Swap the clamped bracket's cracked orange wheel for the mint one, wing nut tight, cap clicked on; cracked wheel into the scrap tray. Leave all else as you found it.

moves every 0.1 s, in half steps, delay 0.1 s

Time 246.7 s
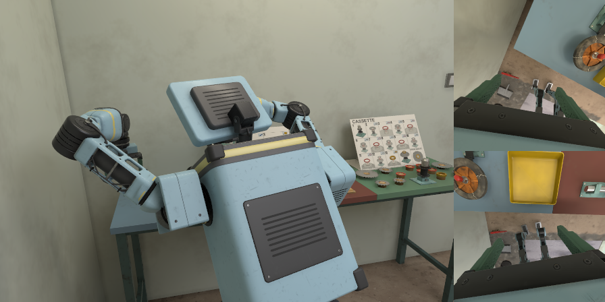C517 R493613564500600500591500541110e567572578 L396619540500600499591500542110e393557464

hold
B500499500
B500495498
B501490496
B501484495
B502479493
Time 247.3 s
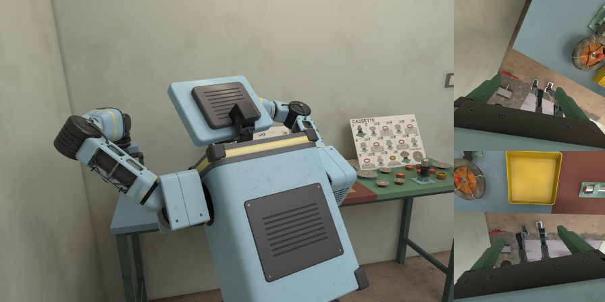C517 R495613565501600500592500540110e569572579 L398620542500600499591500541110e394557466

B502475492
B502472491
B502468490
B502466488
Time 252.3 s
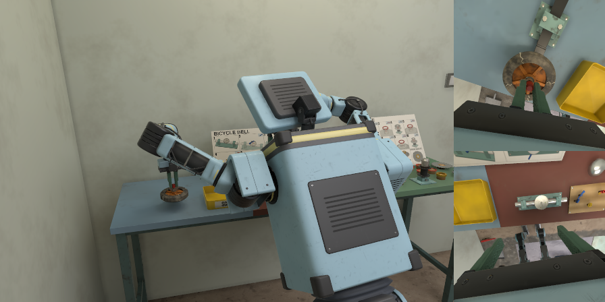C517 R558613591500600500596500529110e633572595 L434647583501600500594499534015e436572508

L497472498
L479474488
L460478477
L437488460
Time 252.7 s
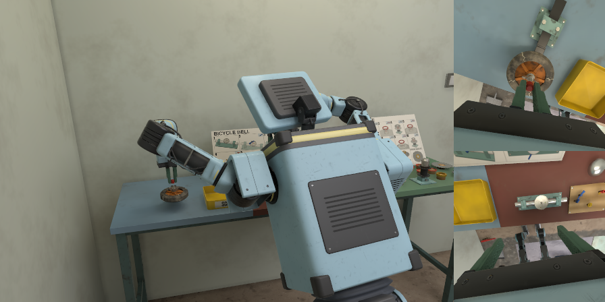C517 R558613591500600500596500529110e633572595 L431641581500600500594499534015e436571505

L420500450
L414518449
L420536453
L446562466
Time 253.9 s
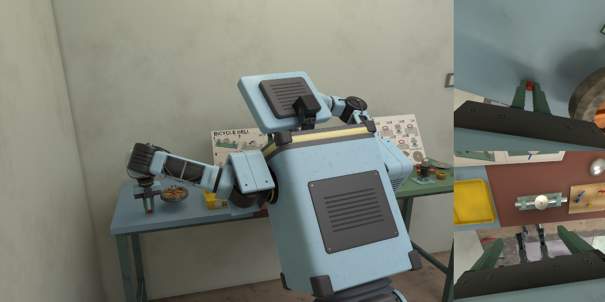C517 R558613591500600500596500529110e633572595 L409671567501600500594499534015e428587499

L500502500
hold
hold
L500502500500500500525
hold
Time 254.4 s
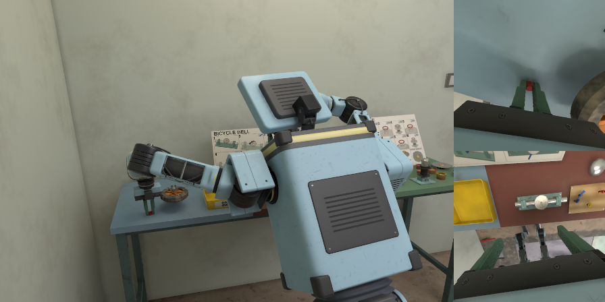C517 R558613591500600500596500529110e633572595 L409672567501600500594499533015e428587499

hold
hold
L500484500
L500458500
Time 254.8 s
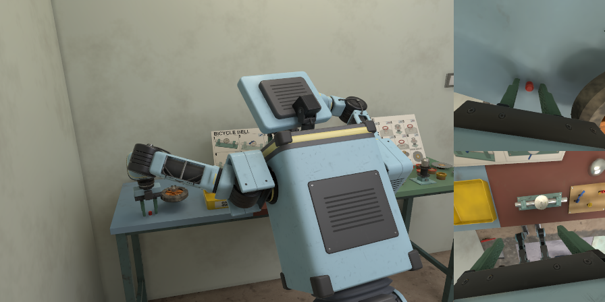C517 R558613591500600500596500529110e633572595 L409672567501600500594499533040e428587499

L500430500
L500412500
L505404503
L515406510
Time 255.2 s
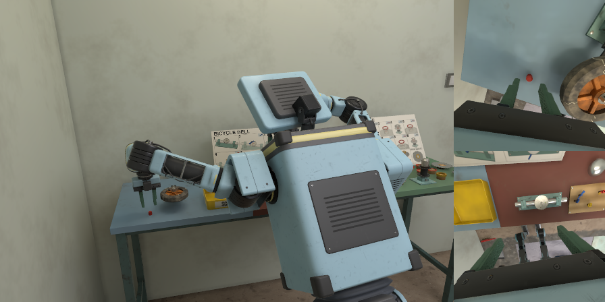C517 R558613591500600500596500529110e633572595 L409659567501600501594499534040e429583496

L531424525
L555452544
L572476558
L578492563
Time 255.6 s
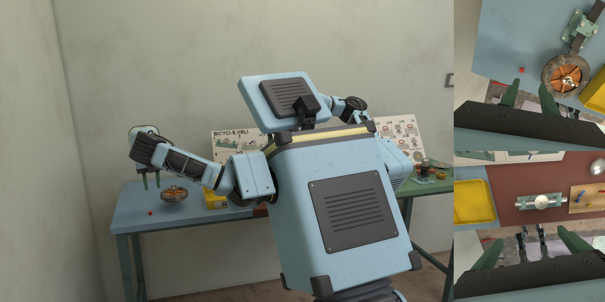C517 R558613591500600500596500529110e633572595 L415643573500600501594499534040e432576498

L576500559
L571506555
L553518543
L530536524
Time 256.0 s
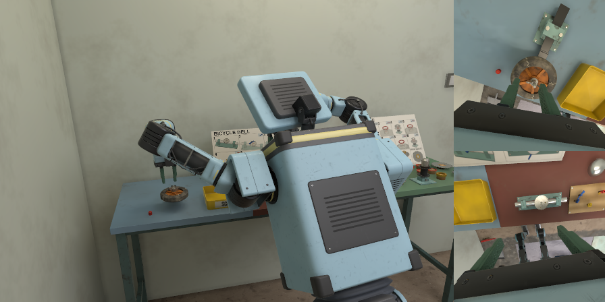C517 R558613591500600500596500529110e633572595 L433643587500600500594500534040e438571513

L510544507
L502540501
L500526500
hold
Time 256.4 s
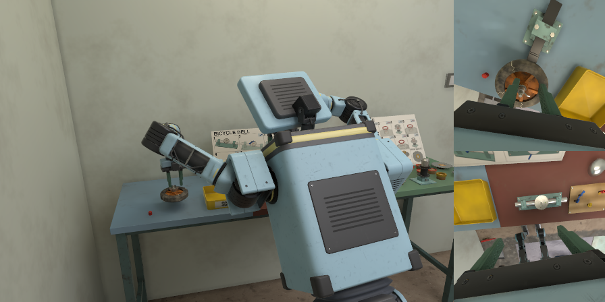C517 R558613591500600500596500529110e633572595 L435650589500600500594500534040e438574515

hold
hold
hold
L496500495
L496500488
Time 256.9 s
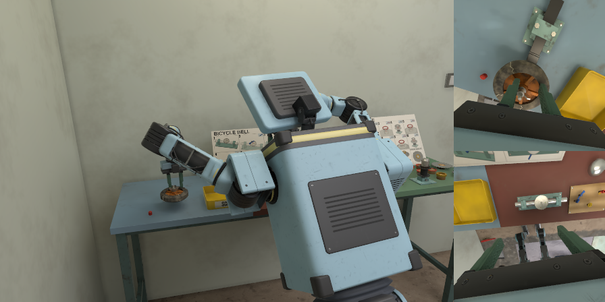C517 R558613591500600500596500529110e633572595 L435652588500600500594500534040e438574515

L497500483
L499500484
hold
L499500487
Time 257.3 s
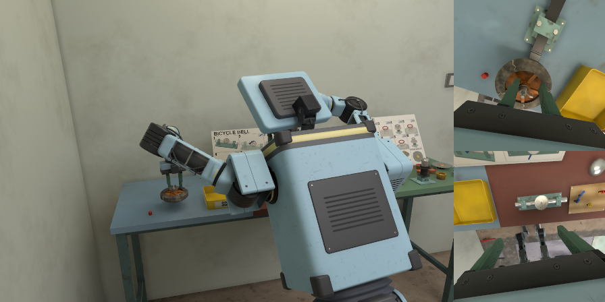C517 R558613591500600499596500528110e633572595 L435652587500600502594499533039e437574512

hold
hold
L508500469
L519500452
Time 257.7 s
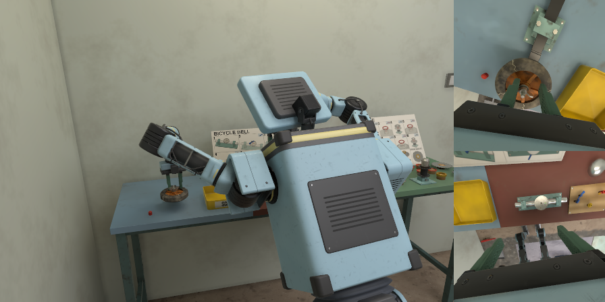C517 R558613591500600499596500528110e633572595 L435652587500600502595499532039e436574510

L534500448e498484472
L542498466
L539500503
L530502526
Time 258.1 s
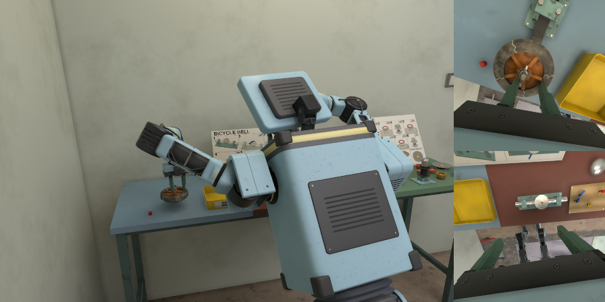C517 R558613590500600500596500529110e633572595 L440651579500600501594499533040e436571506

L517502542
L502500546
L483498544
L469498537
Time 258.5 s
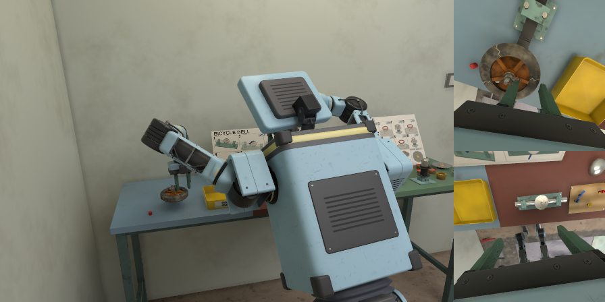C517 R558613591500600500596500529110e633572595 L444652586500600500594500534040e439571513

L461500517
L462500495
L469500475
L479500461
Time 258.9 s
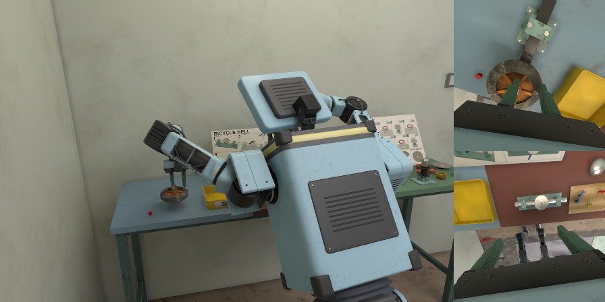C517 R558613591500600500596500528110e633572595 L438651590501600500594499534039e439573516

L498500454
L516500453
L533500464
L540500485
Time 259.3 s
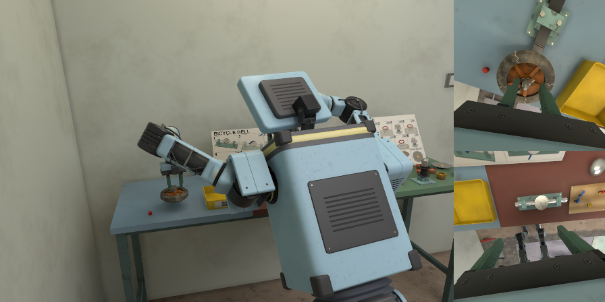C517 R558613591500600500596500529110e633572595 L437651582501600501594499534040e436573508

L537500509
L532500528
L517500542
L498500548
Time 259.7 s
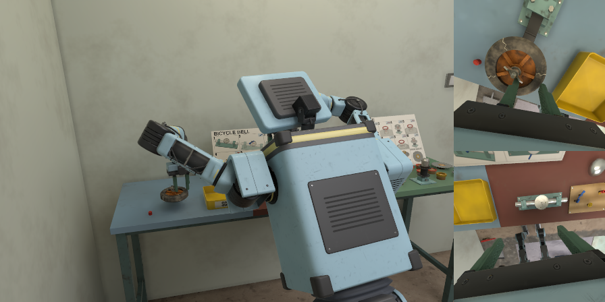C517 R558613591500600500596500529110e633572595 L444651582500600500594500534040e438571509

L480498542
L467498533
L460500511
L463502491
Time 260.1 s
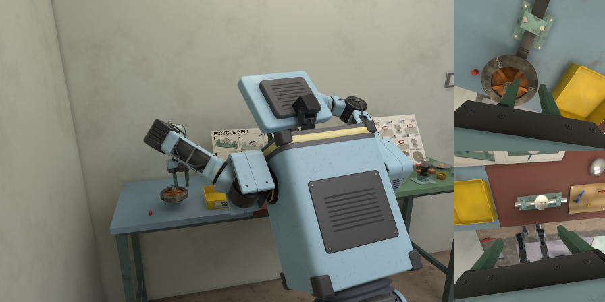C517 R558613591500600500596500528110e633572595 L440651591501600500594499534039e440573517

L471500472
L482500460
L501500454
L518500454
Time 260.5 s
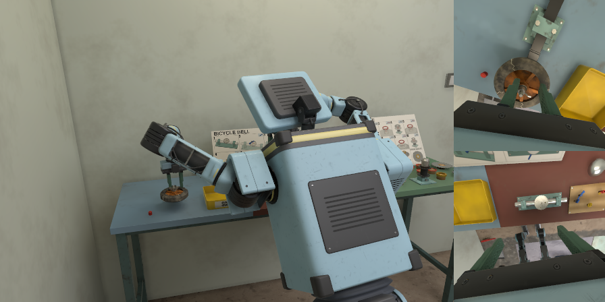C517 R558613591500600500596500528110e633572595 L435651585501600501594499534039e436573510

L533500464
L539500486
L536500511
L531500529
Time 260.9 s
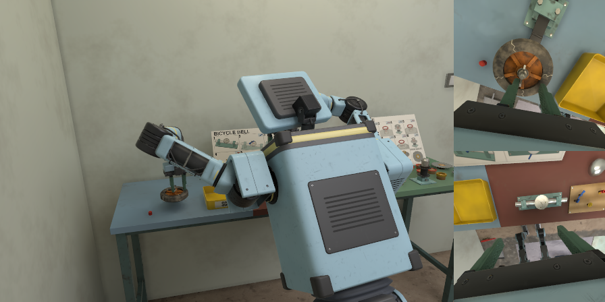C517 R558613591500600500596500529110e633572595 L441651580500600501594500534040e437571507

L516500543
L498498548
L480498542
L465500532
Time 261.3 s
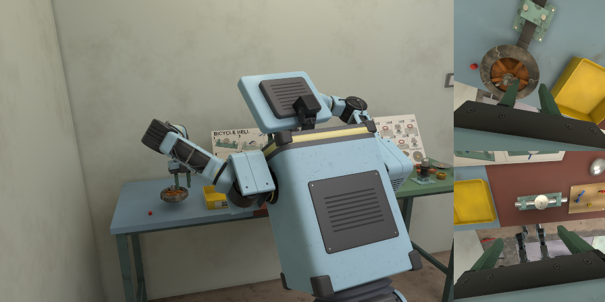C517 R558613591500600500596500529110e633572595 L443651588500600500594500534040e440572516

L460500508
L462500488
L472500470
L486500458
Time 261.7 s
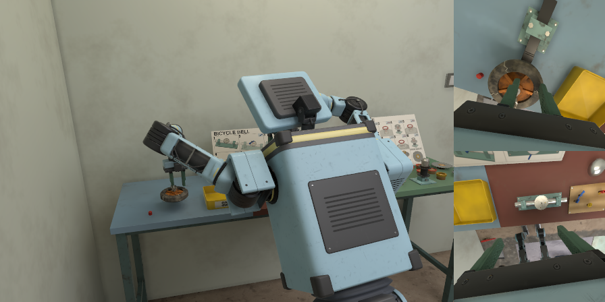C517 R558613591500600500596500528110e633572595 L436651589501600500594499534039e438574514

L504500453
L521500456
L535498471
L541498490
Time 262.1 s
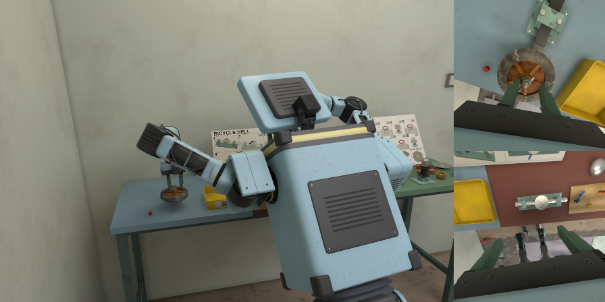C517 R558613591500600500596500529110e633572595 L437651581500600501594499534040e436573507

L537500514
L528500532
L511500543
L494500547
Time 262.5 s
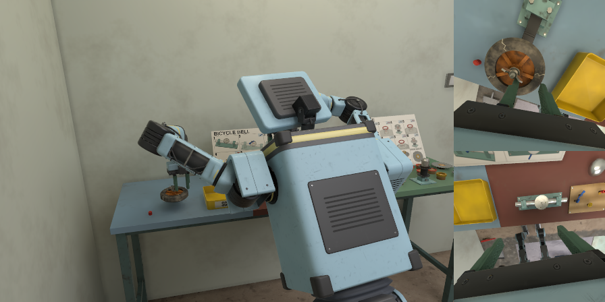C517 R558613591500600500596500529110e633572595 L444651582500600500594500534040e437571510

L475500541
L463500528
L460500504
L463500486
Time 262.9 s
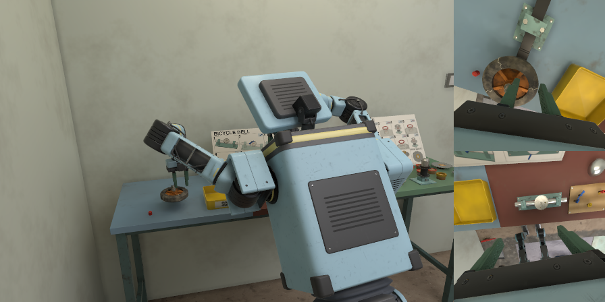C517 R558613591500600500596500528110e633572595 L440651590501600500594500534039e440573517

L473498469
L487500456
L506500453
L519498462
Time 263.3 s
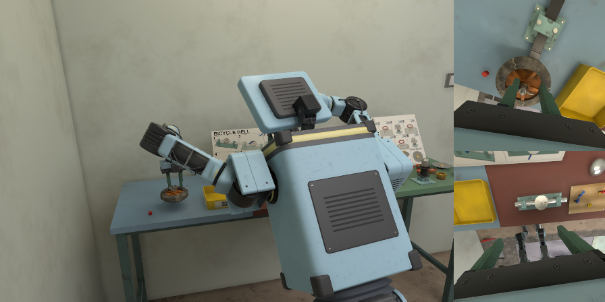C517 R558613591500600500596500529110e633572595 L435651585501600500594499534040e437574511

L503500490
L477500515
L477502518
hold
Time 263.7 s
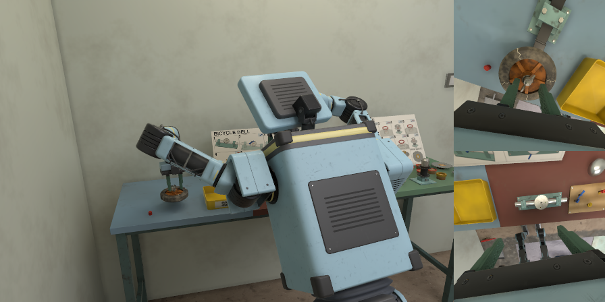C517 R558613591500600500596500528110e633572595 L434650583500600500594499534040e436574509

hold
hold
L500500500500500500470
hold
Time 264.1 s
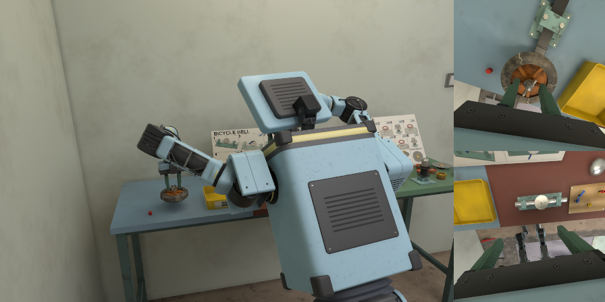C517 R558613591500600500596500529110e633572595 L434650583500600500594499534040e436574509

hold
hold
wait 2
L500498500500498500496
L500496500500484500500
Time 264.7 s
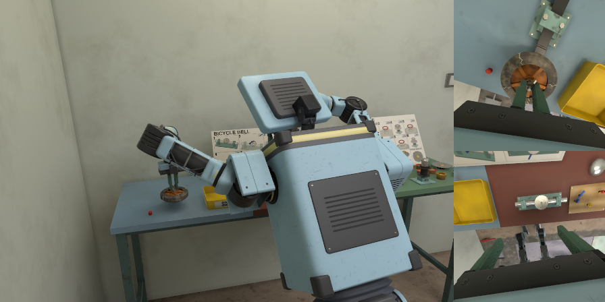C517 R558613591500600500596500529110e633572595 L434650583501600500594499534013e436574509

L499496502500466500500
L499498502500444500500
L500498500498426499500
L500500500498418499500e514480508
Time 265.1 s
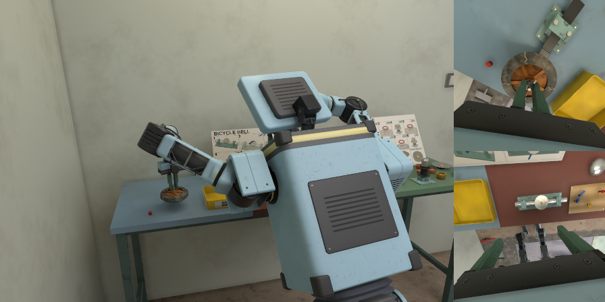C517 R558613591500600500596500529110e633572595 L434650583500600500579500561013e437572509

L502500501500422500500
L502500501500450500500
hold
hold
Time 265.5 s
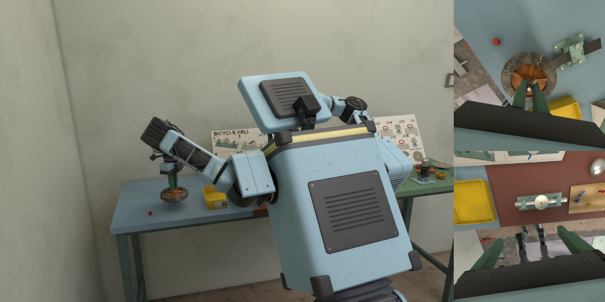C517 R558613591500600500596500529110e633572595 L434650583500600500545500589013e439569510

hold
L500486500
L500474500
L500466500
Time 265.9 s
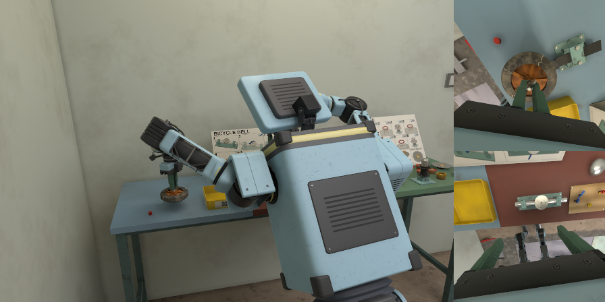C517 R558613591500600500596500529110e633572595 L434649583500600500544500590013e439569510

L497464500
L480468501500506500500
L460476501500514500500
L436490504500524500500
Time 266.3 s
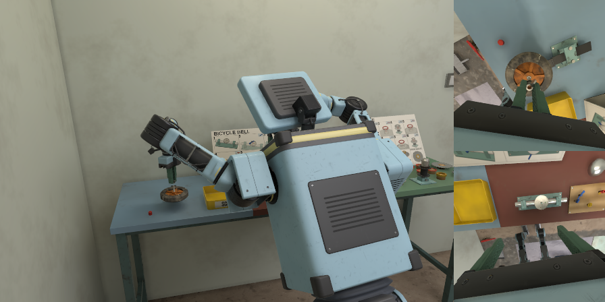C517 R558613591500600500596500529110e633572595 L432641583500600500546500589013e440567509

L416500504500532500500
L413508505500534500500
L420514505500534503500
L433528504500536503500
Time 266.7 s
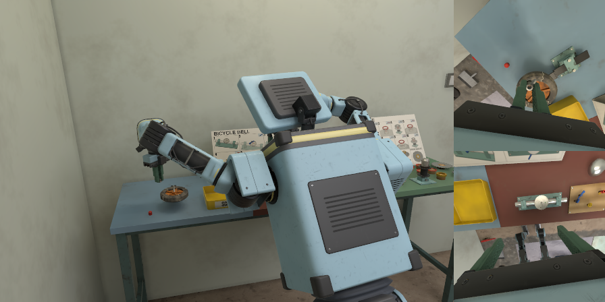C517 R558613591500600500596500529110e633572595 L414641584501600500566499575013e437575512

L449544503502536501500
L467564501502534501500
L482578502502534501500
L493584500500532500500
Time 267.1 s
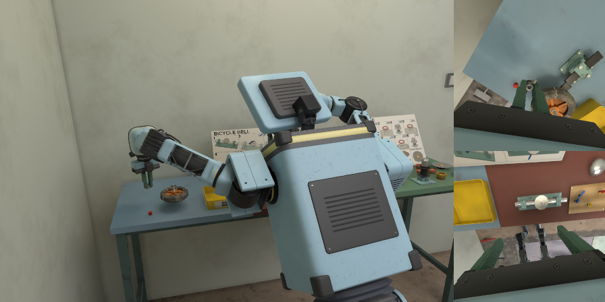C517 R558613591500600500596500529110e633572595 L405652584501600500583499555013e435583515

L499580502500530500500
L502568501502524501500
L500552500502518501500
L500534500500512500500
